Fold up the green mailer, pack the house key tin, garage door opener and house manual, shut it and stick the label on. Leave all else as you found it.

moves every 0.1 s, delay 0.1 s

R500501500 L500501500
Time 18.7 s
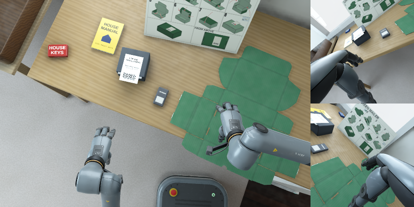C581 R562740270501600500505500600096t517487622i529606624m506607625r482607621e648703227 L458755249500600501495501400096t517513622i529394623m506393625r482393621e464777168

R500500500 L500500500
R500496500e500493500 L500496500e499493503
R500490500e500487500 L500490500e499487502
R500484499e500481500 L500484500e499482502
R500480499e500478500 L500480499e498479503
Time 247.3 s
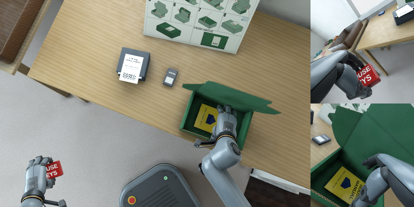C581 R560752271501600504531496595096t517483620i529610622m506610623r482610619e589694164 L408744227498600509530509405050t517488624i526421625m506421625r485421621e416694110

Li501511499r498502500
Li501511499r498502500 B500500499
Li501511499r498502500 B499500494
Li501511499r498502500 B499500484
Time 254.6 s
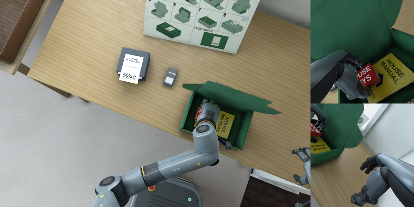C581 R627743234501599514504486599070t517504623i528590624m506590625r484590621e628694114 L555765280500600500466500406050t516488624i526421625m506421625r485421621e468724212

R500514500e503515499 L500514500i501511498r497502500e499519502
R500507500e502507499 Li501511498r497502500
Re501501500 Li501510499r497502500
Li501510499r497502500
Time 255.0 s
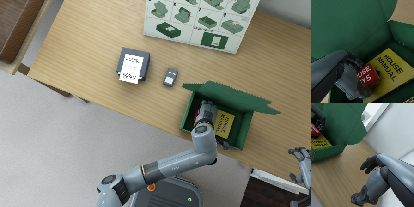C581 R628748234501599514504486599070t517504623i528590624m506590625r484590621e628700114 L555771280500600500467500406050t516488624i526422624m506421625r485421621e468731212

Li501510499r497502500
Li501511499r497502500
L500502500i501511499r497502500
L500504500500499499500i501511499r497502500
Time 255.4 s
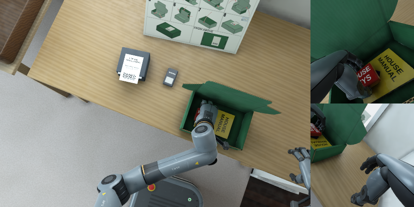C581 R628749234501599514504486599070t517504623i528590624m506590625r484590621e628700114 L555771280500600500467500406050t516488624i526421625m506421625r485421621e468731212

L500505501i501511498r497502500
L500506502i501511498r497502500
L500506502i501511498r498502500
L501507501i501510499r498502500
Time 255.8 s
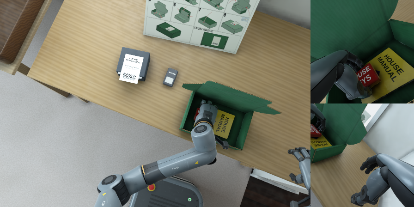C581 R628748234501599514504486599070t517504623i528590624m506590625r484590621e628700114 L555773280500600500467500405050t516488624i526422624m506421625r485421621e468731212

L501506501i501510499r498502500
L500504501i501510499r498502499
Li501511499r498502499
Li501511499r498502500
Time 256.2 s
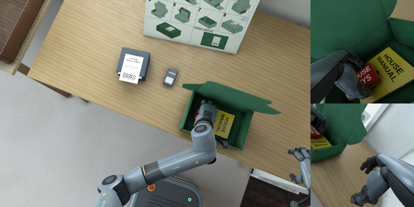C581 R628748234501599514504486599070t517504623i528590624m506590625r484590621e628700114 L555774281501600500467500406050t516488624i526422625m506421625r485421621e469731212

Li501511499r497502500
L500501500i501510499r497502500
Li501510499r497502500
Li501511499r497502500
Li501511499r497502500
Lt502482498i501509499m500506499r499501500
Lt501493500i501504500m500503500r499501500
Lt500501500i500499500m500499500r500499500
Lt500501500
L500502500t500501500i500498500m500498500r500498500
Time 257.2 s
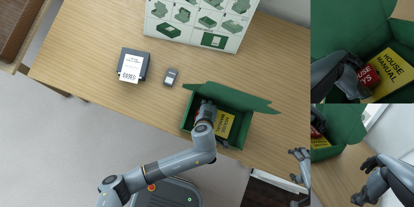C581 R628749234501599514504486599070t517504623i528590624m506590625r484590621e628700114 L555774281501600500467500405053t517490624i527420625m506420625r484420621e469731212

Lt500502500i500498500m500498500r500497500
Lt500504500i500495500m500495500r500495500
Lt500506500i501493500m500493500r499493500
Lt500504500
Lt500501500
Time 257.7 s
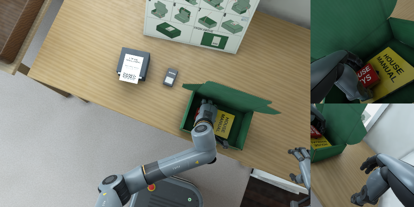C581 R628749234501599514504486599070t517504623i528590624m506590625r484590621e628700114 L555774281500600500467500405064t516494624i527414625m506414625r484414621e469731212

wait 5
L500500499
hold
hold
hold
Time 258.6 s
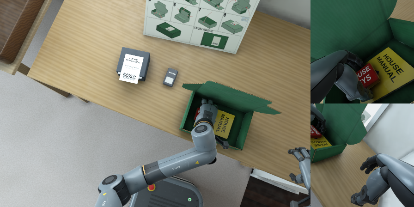C581 R628749234501599514504486599070t517504623i528590624m506590625r484590621e628700114 L555774280500600500467500405066t516495624i527412625m506412625r484412621e469731212

L498489500t500505500i501495500m500494500r500495500
L496475499t500511500i501489500m500489500r499489500
L491463494t500515499i501489500m500485499r499486500
L483459488r499489500
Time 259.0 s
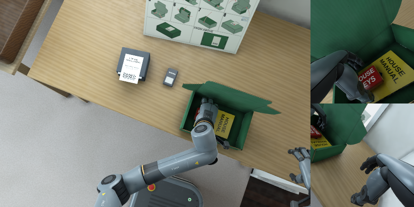C581 R628749234501599514504486599070t517504623i528590624m506590625r484590621e628700114 L554766280501600500467500405082t516502624i528404625m506404625r483404621e468731212

L470464489500501499500i501495499
L458474494499501498500m500498500
R499500500 L450485503498501497500e461498491
L446494511498501497500
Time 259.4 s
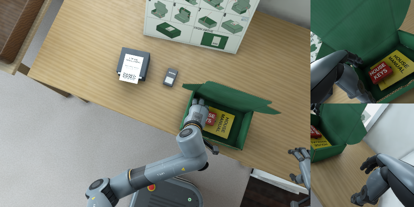C581 R628749234501599514504486599070t517504623i528590624m506590625r484590621e628700114 L540752276503600500466501406096t516510623i529397624m506396624r482396621e458732208

L447498517499501498500
L450499521499501498500
L457499529499501497500
L465501538499501497500
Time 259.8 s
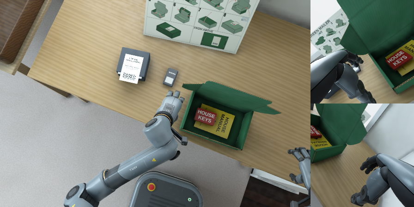C581 R627748234501599514504486599070t517504623i528590624m506590625r484590621e628700114 L517750284507600498465501406096t516510623i529397624m506396624r482396621e442730204

L480505544499501498500
L494507547499501499500
L509510548
L520512548500500499500
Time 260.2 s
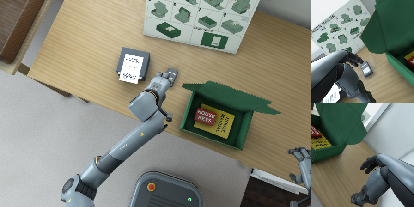C581 R627748234501599514504486599070t517504623i528590624m506590625r484590621e628700114 L511752306510599496463500407096t516510623i529397624m506396624r482396621e443725215

L526513547
L525512545
L516508528
L506504509501500500500
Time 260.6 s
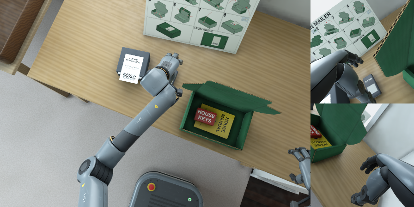C581 R628748234501599514504486599070t517504623i528590624m506590625r484590621e628700114 L520756323511599495463499407096t516510623i529397624m506396624r482396621e454720227

hold
hold
hold
hold
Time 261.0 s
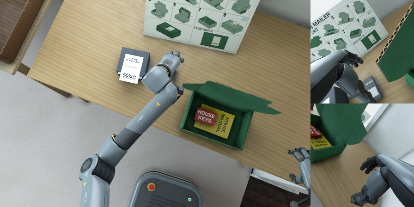C581 R627748234501599514504486599070t517504623i528590624m506590625r484590621e628700114 L520756323511599496463500407096t516510623i529397624m506396624r482396621e456719228

hold
L501502500
hold
hold
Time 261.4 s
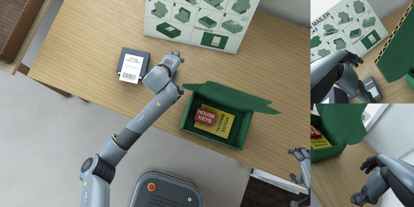C581 R627748234501599514504486599070t517504623i528590624m506590625r484590621e628700114 L521757323511599496463500407096t516510623i529397624m506396624r482396621e456719228

hold
L497521498
L494540497500501499500
L495543497
L498533499500500500500
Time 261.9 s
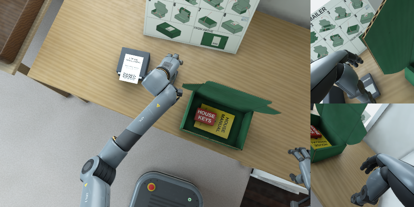C581 R628748234501599514504486599070t517504623i528590624m506590625r484590621e628700114 L519768323512599495462500407096t516510623i529397624m506396624r482396621e457722226

L500519500
L500507500
L500501500
hold
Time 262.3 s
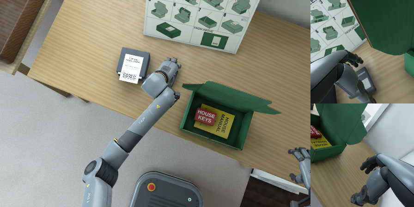C581 R628748234501599514504486599070t517504623i528590624m506590625r484590621e628700114 L519774323512599495462500407096t516510623i529397624m506396624r482396621e458722225

hold
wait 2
L499500500
hold
hold
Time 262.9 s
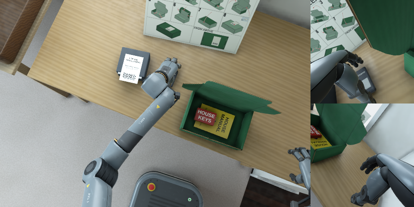C581 R628748234501599514504486599070t517504623i528590624m506590625r484590621e628700114 L519774323512599496462500407096t516510623i529397624m506396624r482396621e458722225

hold
L500506500t500491501i499508501m500506500r500505500
L499509500t500486501i499513501m500512500r501510500
L499509500t500486500i499513500m500512500r501511500
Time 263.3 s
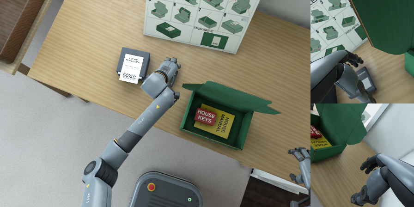C581 R627748234501599514504486599070t517504623i528590624m506590625r484590621e628700114 L519775323512599496462500407088t516505624i528402625m506399624r483399621e458722225

L499507501t500498500i500499500m500499500r501506500
Lt500496501i500501500m500499500r500505500
L500503500t501488501i500506501m500502500
Lt501478500i499514500m500509500r500505500
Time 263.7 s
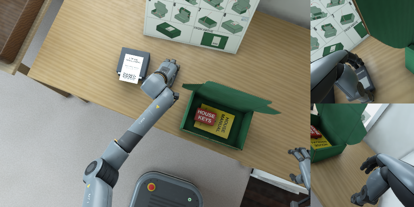C581 R627748234501599514504486599070t517504623i528590624m506590625r484590621e628700114 L518777323512599495462500407078t516499624i528406625m506404625r483408621e458722225

Lr500503500
L500501500
Lr500503500
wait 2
L499492499
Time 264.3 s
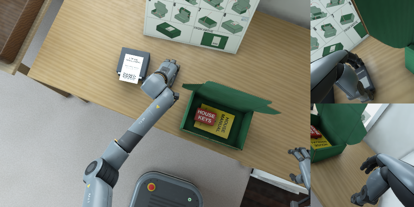C581 R627748234501599514504486599070t517504623i528590624m506590625r484590621e628700114 L518777323511599496462500407073t516497624i528408625m506407625r483409621e458722225

L498482498
L494472493
L490467486
L486468477e472502487
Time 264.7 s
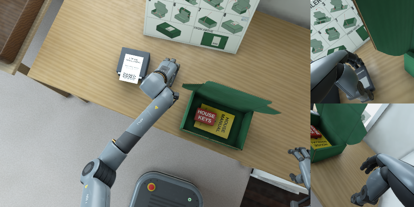C581 R628748234501599514504486599070t517504623i528590624m506590625r484590621e628700114 L517770321511599496462500407073t516497624i528408625m506407625r483409621e455723224

L485474467
L485478460499499500500
L488482456
L498485456
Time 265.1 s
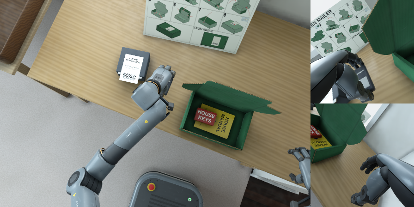C581 R627748234501599514504486599070t517504623i528590624m506590625r484590621e628700114 L511757308512599496463501407073t516497624i528408625m506407625r483409621e444725215

L510488457500499500500
L523492460
L533495463499499500500
L540497469
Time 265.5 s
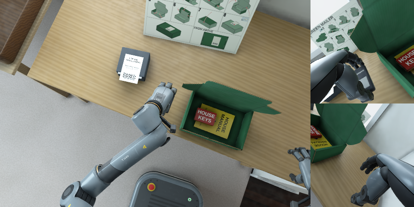C581 R627748234501599514504486599070t517504623i528590624m506590625r484590621e628700114 L515752289512599497464501407073t516497624i528408625m506407625r483409621e440729205

L543499475
L547500479500499500500
L549501482
L550501484
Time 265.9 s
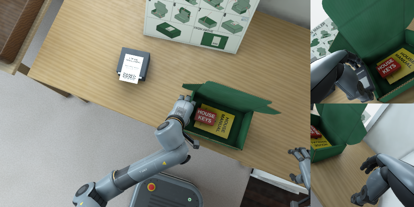C581 R627748234501599514504486599070t517504623i528590624m506590625r484590621e628700114 L536751277512599496466500406073t516497624i528408625m506407625r483409621e454733206

L550501486
L551502489e536496515
L551503493500499500500e530488527
L551503498e527480537
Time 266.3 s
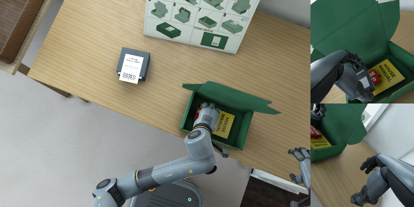C581 R628748234501599514504486599070t517504623i528590624m506590625r484590621e628700114 L556751272511599496466500406073t516497624i528408625m506407625r483409621e466732210

L547503501e525476537
L529503502e516483523
L510501501e505494508
Le500499502
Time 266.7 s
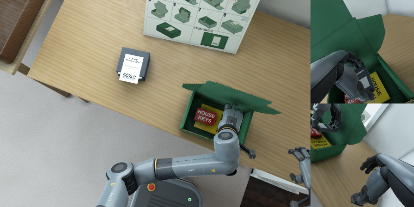C581 R628749234501599514504486599070t517504623i528590624m506590625r484590621e628700114 L575752272511599496467500406073t516497624i528408625m506407625r483409621e476724223

hold
L499501500
hold
L500502500
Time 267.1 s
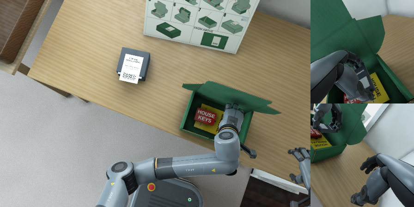C581 R627748234501599514504486599070t517504623i528590624m506590625r484590621e628700114 L575752272512599496467500406073t516497624i528408625m506407625r483409621e476724223

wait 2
L499501500
hold
Lt502480500r500503500
L500510499e497498503
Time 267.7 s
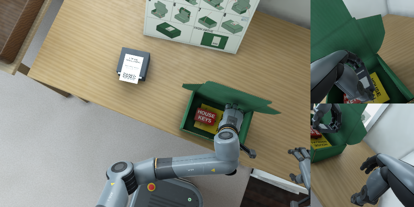C581 R627748234501599514504486599070t517504623i528590624m506590625r484590621e628700114 L575752272512599496467500406073t516497624i528408625m506407625r483409621e476724223

L500527498e493497506
L499536499500499500500e494500502
L499534500e497502497
L500528499
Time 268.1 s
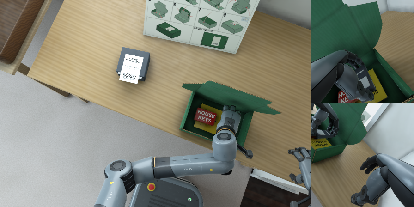C581 R627748234501599514504486599070t517504623i528590624m506590625r484590621e628700114 L574761272512599496467500405073t516497624i528408625m506407625r483409621e474724224

L500524499
L500519500
L500514500
L500508500
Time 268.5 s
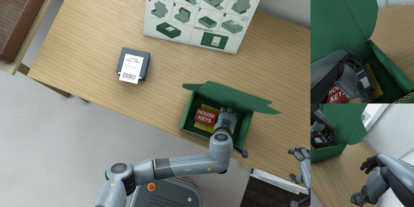C581 R628748234501599514504486599070t517504623i528590624m506590625r484590621e628700114 L574772271512599496468500405073t516497624i528408625m506407625r483409621e474725222

hold
L500501500
hold
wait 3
L500500500
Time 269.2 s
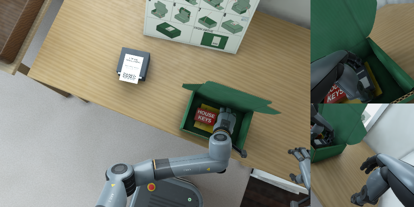C581 R627748234501599514504486599070t517504623i528590624m506590625r484590621e628700114 L575774271512599496468500405073t517497624i528408625m506407625r484409621e474725221

hold
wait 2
Lt501490501i500506501m500503500r500501500
Lt499500500i500501500m500501500r500501500
Lt500501500i500499500m500499500r500499500
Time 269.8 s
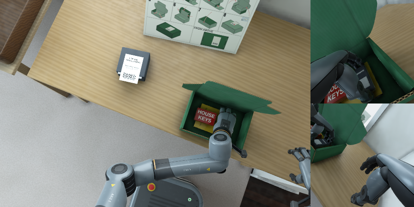C581 R627748234501599514504486599070t517504623i528590624m506590625r484590621e628700114 L575773271512599496468500405073t517497624i528408625m506407625r483409621e474725221

Lt500501500i500498500m500498500r500498500
Lt500501500i500497500m500497500r500497500
Lt500502500i500497500m500497500r500497500
Lt500505500i500495500m500495500r499493500
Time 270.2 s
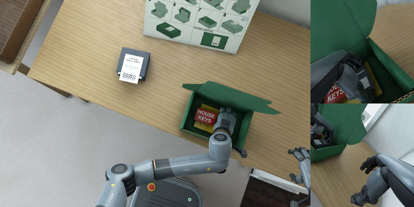C581 R628748234501599514504486599070t517504623i528590624m506590625r484590621e628700114 L575773271512599496468500405078t516500624i528405625m506405625r483408621e474725221

hold
Lt501503500
Lt501502500
hold
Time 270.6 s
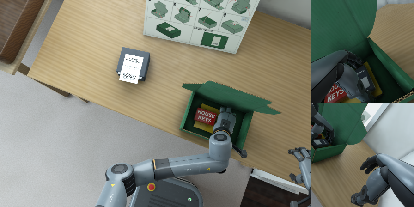C581 R628748234501599514504486599070t517504623i528590624m506590625r484590621e628700114 L575773271512599496468500405089t517506624i528400625m506400625r483401621e474725221

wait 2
R499500504501494499500 L500489500t500495500i500505500m500505500r500505500
R499498508502488497500 L500475500t500490500
R499497509502485495500 L499461501500501500500i500505500m500505500r500505500
R498497509502485495500 L497453500500502501500t500498499i500505500m500505500r500505500e497491513
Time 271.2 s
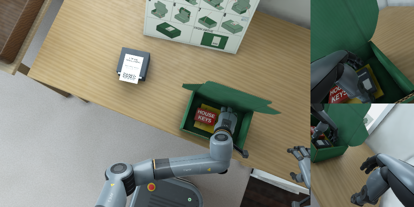C581 R627748236501599515495485599070t517504623i528590624m506590625r484590621e630697115 L575768271512599496468500405080t517501624i528405625m506404625r483404621e474725222

R498497510502485496500 L492454499501506502500t500502500i500501500m500501500e492489516
R498497510502485496500 L485460500502511504500t500493500i500505500m500503500r500503500
R498497509503486496500 L480464500503515505500t500498500i500502500
R498497509503486496500 L478466500504517506500t500493500i500504500
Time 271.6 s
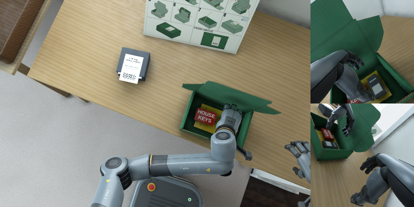C581 R627746240504598519471483594070t517504623i528590624m506590625r484590621e637689120 L571748271509600497459501409073t517497624i528408625m506408625r483409621e470721228

R498496509502486496500 L477467499504517506500t500503500i500499500m500501500
R498497509502486496500 L477467499503517506500i500499500
R499498509502486496500 L477468499503518506500i500499500
R499497510502485495500 L476468500503518506500
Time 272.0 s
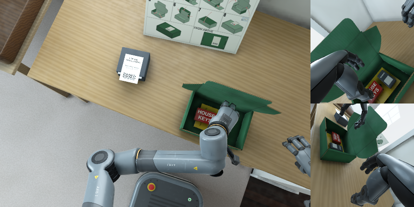C581 R626745244506597524451482585070t517504623i528590624m506590625r484590621e641682126 L561733271500600502437502422069t517495624i527410625m506410625r484410621e461716233

R498497509502485495500 L476468500503517506500e481479514
R498497509503485496500 L477469500503517506500
R499498509502486496500 L479475501504518505500
R499498509502486496500 L481483502504518503500
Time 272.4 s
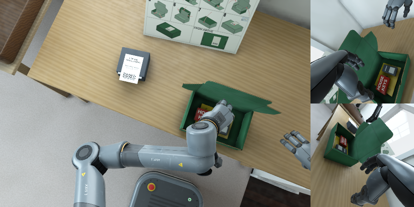C581 R625743248506596529432483571070t517504623i528590624m506590625r484590621e642683132 L550719271492599509419499442070t517497624i527410625m506410625r484410621e452708238

R498497509502485496500 L483491505503518502500
R498497509502485496500 L484498507503518502500
R498498509502486495500 L485500507504518501500
R499498509502486495500 L485501507504518501500
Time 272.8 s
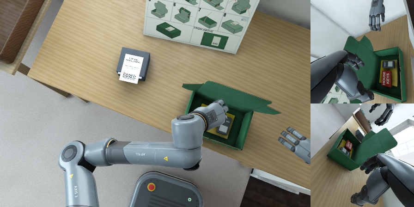C581 R625741252505594533417486554070t517504623i528590624m506590625r484590621e642687138 L542713273492598517406498467070t517497624i527410625m506410625r484410621e444703238

R499497509502486496500 L485502507504518501500
R499497509502485496500 L485502508504518501500
R499498509502485496500 L484501508504518501500
R499498509503486496500 L484501508503518501500
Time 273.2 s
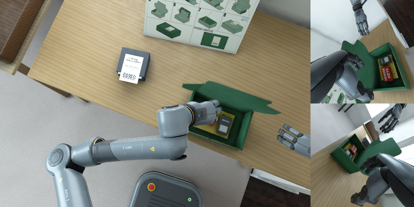C581 R624740256504593537406490534070t517504623i528590624m506590625r484590621e641690145 L536713276496597525400498493070t517497624i527410625m506410625r484410621e436701236

R499497509503486495500 L485502507503518501500
R499497509502486495500 L485501507504518501500
R499497509502486496500 L485502508504518501500
R499498509502486496500 L485504510504518501500
